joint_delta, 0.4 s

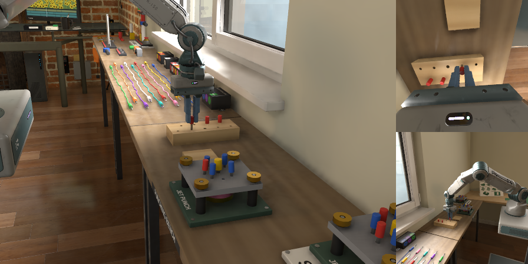R joints -46 58 -47 95 53 51 65, 593 139 72, 0 0 -100, -100 -4 0, 11. Torso joints 528. Base. Camera 327 -883 428, 25 90 -35, 96 -26 2

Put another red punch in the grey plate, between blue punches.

R495472482503475523508489 B500500500
